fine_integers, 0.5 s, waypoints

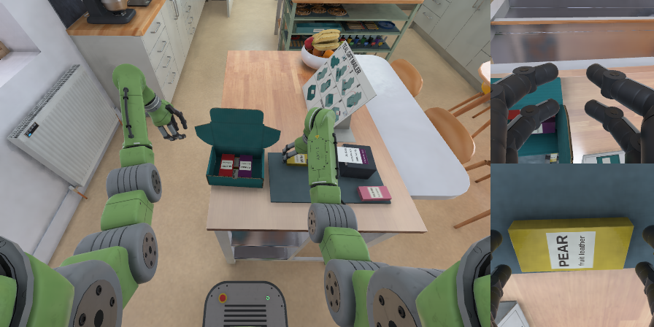R 620 -232 42, 17 0 -98, 5 100 0, 120, tips 18 -68 146, 18 68 147, -18 68 147, -18 -68 147. L 661 254 156, 13 -28 -95, 99 0 13, 23, tips 19 19 146, 18 -20 147, -18 -20 147, -18 20 147. Base. Head 0 55. Camera 108 0 734, 57 0 -82, 0 -100 0
62009,-23222,4161,752,29651,7,12013,1788,-6788,14647,1842,6826,14660,-1842,6833,14657,-1842,-6782,14678,66060,25380,15602,20319,19878,-1519,2327,1873,1924,14633,1842,-2003,14664,-1842,-1972,14669,-1842,2010,14663,0,0,0,-6,9591

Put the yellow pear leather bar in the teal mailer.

61944,-23203,2773,755,29617,4,11277,1888,-6288,14647,1842,6275,14661,-1842,6283,14657,-1842,-6282,14678,66002,25380,15650,20315,19870,-1515,2322,1872,1880,14612,1842,-1986,14605,-1842,-1939,14610,-1842,1990,14605,4,-7,0,19,9582
